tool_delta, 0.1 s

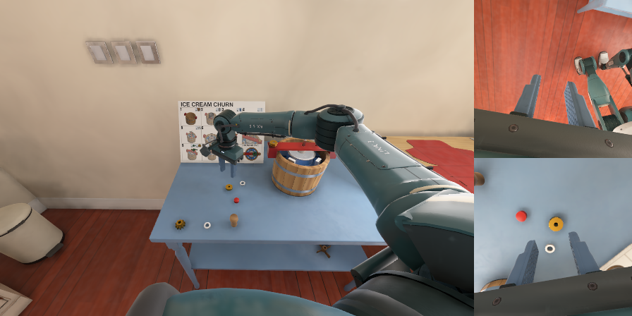R -35 449 475, 0 100 -1, -78 1 62, 43. L -444 231 114, 0 100 0, 100 0 -5, 34. Base. Head -23 39. Camera 562, 0 63 78, 100 0 0

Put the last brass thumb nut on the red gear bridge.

R496503549499500467500 L500500500 B500500500 E500500
